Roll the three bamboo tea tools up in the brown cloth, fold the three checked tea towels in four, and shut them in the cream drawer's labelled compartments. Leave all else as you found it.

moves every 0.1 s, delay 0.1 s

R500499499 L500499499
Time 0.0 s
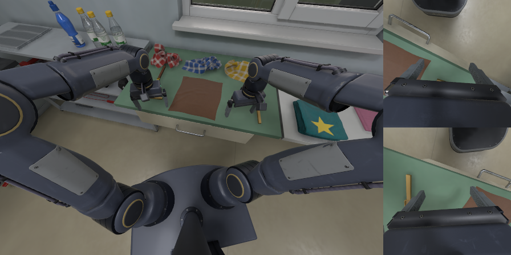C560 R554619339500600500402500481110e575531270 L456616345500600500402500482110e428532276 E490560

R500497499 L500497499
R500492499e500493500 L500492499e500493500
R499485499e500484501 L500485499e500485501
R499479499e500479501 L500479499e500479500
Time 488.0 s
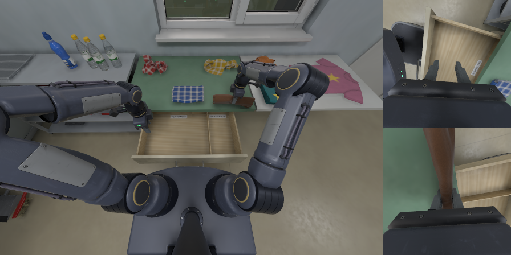C560 R565656391500600500488500401021e575561322 L446636330500600500482500598040e421532271 E500560

R494497483500514500500
R494498482500515500500
R493498481500516500500
R493498480500517500500
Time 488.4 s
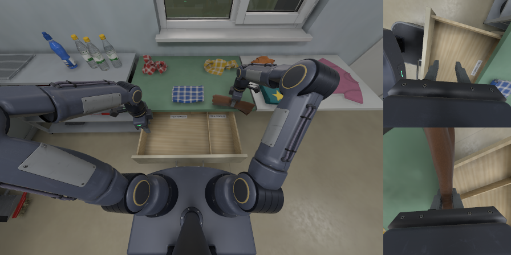C560 R563656384500600500468500405021e573556318 L446636330500600500482500598040e421532271 E500560

R493498479500518500500
R493499480499518500500
R494499480499518500500
R494499481500517500500
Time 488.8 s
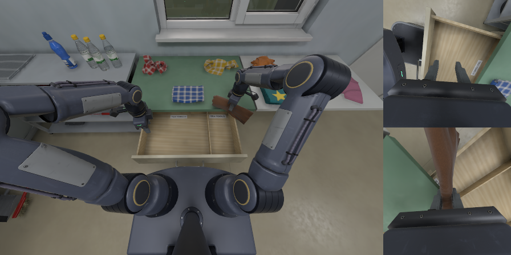C560 R560656375500600500443500418021e571550314 L446636330500600500482500598040e421532271 E500560

R494498481500516500500
R494499481500515500500
R495500481500515500500
R495500481500517500500
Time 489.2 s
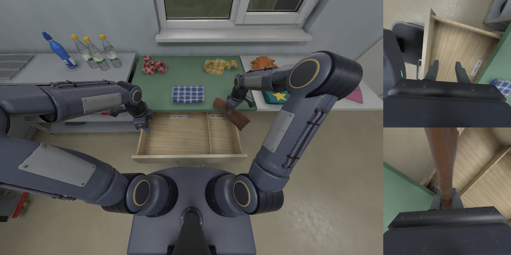C560 R557655367500600500425500433020e569546309 L446636330500600500482500598040e421532271 E500560

R494501480500518500500
R494502479500517500500
R494502479500517500500
R494503480500517500500
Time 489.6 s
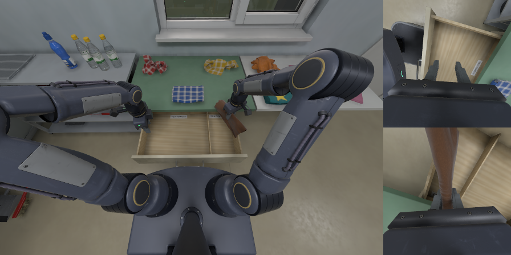C560 R555656359500600500411500455020e567542305 L446636330500600500482500598040e422532271 E500560

R495503481500516500496
R496504482500515500500
R496504484500514500500
R497504486500513500500
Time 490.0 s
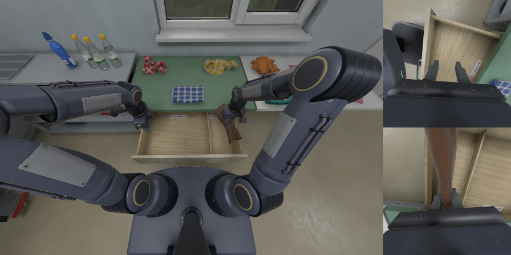C560 R553658351500600500403500478020e564539302 L446636330500600500482500598040e422532271 E500560

R497504489500511500500
R498504493500508500500
R499505494500506500500
R500507496500504500500
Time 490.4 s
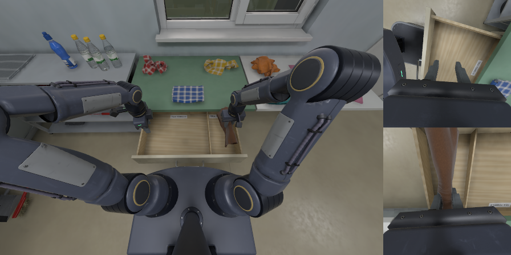C560 R552660347500600500400500493020e562539301 L446636330500600500482500598040e422532271 E500560

R501508497500504500500
R501509497500503500500
R500508498501503500500
R500505499
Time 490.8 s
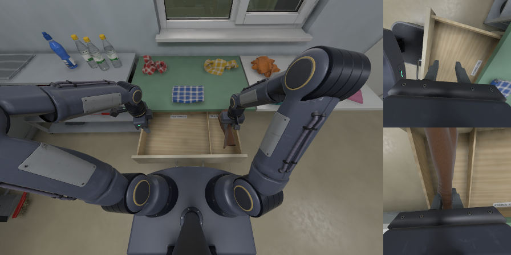C560 R552664346500600500400500498020e561540303 L446636330500600500482500598040e422532271 E500560

hold
R500500499
hold
hold
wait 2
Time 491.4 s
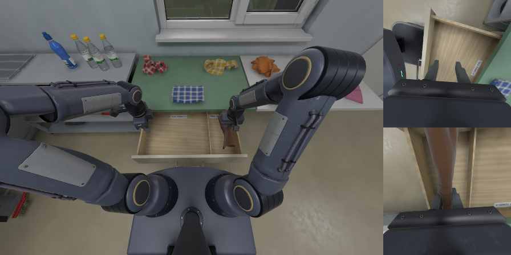C560 R552665346500600500400500499020e560540305 L446636330500600500482500598040e422532271 E500560

R501502499
R502505498500499500500
R503508498
R503509498500498500500
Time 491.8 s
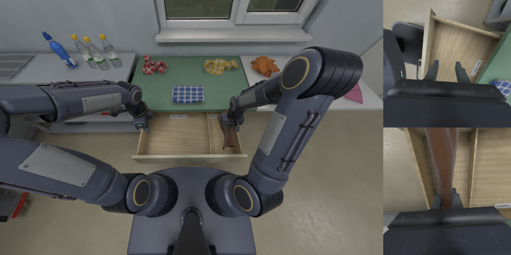C560 R553667346500600500400500498020e561541305 L446636330500600500482500598040e422532271 E500560

R503511497500498500500
R503513497500498500500
R503513498500498500500
R504513498500498500500
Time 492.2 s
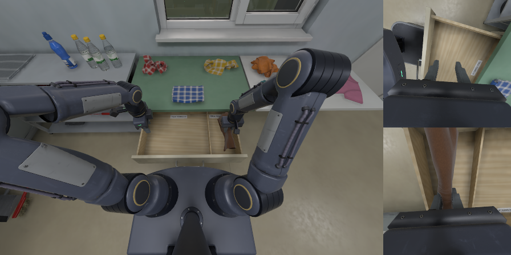C560 R554672345500600500400500495020e561544309 L446636330500600500482500598040e422532271 E500560

R504512498
R504512499
R504512499
R504512499
